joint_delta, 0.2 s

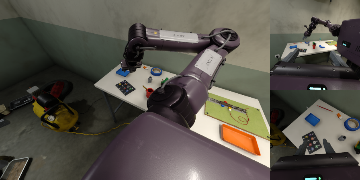R joints 53 112 -38 136 -82 -14 -16, 372 -486 199, 43 -42 -80, -70 -72 0, 55. L joints 59 56 -48 106 -51 60 -125, 416 52 296, -36 -93 -7, -93 36 -3, 110. Torso joints 693. Camera 93 -70 553, 33 -58 -74, -87 -49 0

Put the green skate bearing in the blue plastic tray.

R334504624484495503605487
